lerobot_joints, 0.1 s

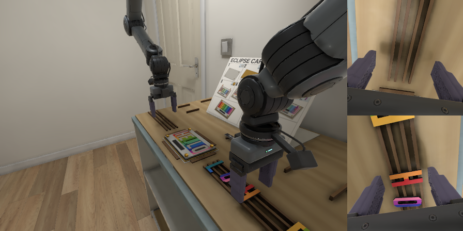R joints -23 64 -79 111 18 -44 -7, -42 -302 53, 0 0 -100, -98 18 0, 74. L joints 15 51 -105 116 -7 -63 6, 44 187 72, 0 0 -100, 99 -17 0, 94. Torso joints 757. Base. Camera -324 -443 348, 51 77 -38, 81 -58 -8
{"right_j1.pos": -22.7, "right_j2.pos": 63.7, "right_j3.pos": -79.3, "right_j4.pos": 110.6, "right_j5.pos": 18.3, "right_j6.pos": -44.1, "right_j7.pos": -7.4, "right_grip.pos": 79, "left_j1.pos": 15.5, "left_j2.pos": 51.3, "left_j3.pos": -105.4, "left_j4.pos": 116.4, "left_j5.pos": -7.3, "left_j6.pos": -63.1, "left_j7.pos": 6.3, "left_grip.pos": 100, "t1.pos": 756.7, "forward.pos": 0.0, "left.pos": 0.0, "turn_left.pos": 0.0}

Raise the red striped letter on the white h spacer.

{"right_j1.pos": -22.5, "right_j2.pos": 63.4, "right_j3.pos": -79.2, "right_j4.pos": 109.9, "right_j5.pos": 17.5, "right_j6.pos": -43.7, "right_j7.pos": -7.1, "right_grip.pos": 79, "left_j1.pos": 15.5, "left_j2.pos": 51.4, "left_j3.pos": -105.4, "left_j4.pos": 116.4, "left_j5.pos": -7.3, "left_j6.pos": -63.1, "left_j7.pos": 6.3, "left_grip.pos": 100, "t1.pos": 756.6, "forward.pos": 0.0, "left.pos": 0.2, "turn_left.pos": 0.0}
